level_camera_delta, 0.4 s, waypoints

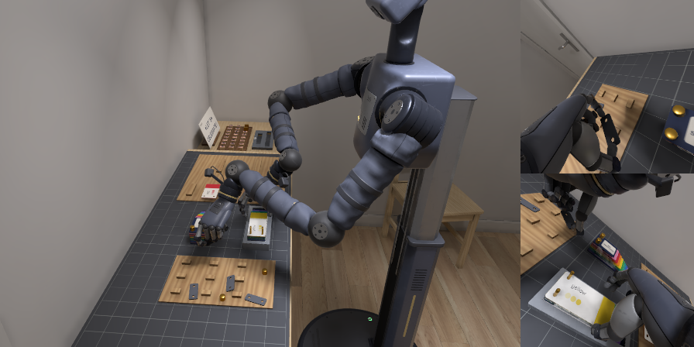R -8 723 1080, 0 100 0, -100 0 8, 67, tips 15 5 124, 23 87 125, 6 88 126, -10 40 66, -21 39 59. L -141 717 918, 0 100 0, 61 0 79, 33, tips 16 -14 109, 16 -79 109, 6 -43 68, -10 -41 60, -22 -41 55. Base. Camera 802, 0 47 88, 100 0 0

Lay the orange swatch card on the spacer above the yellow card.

R493497598500500500501t500501500i500500500m500500500r500500500l500500500 L558488534500559499485t500497499i500504498m500500500r500500500l500500500 B500500500
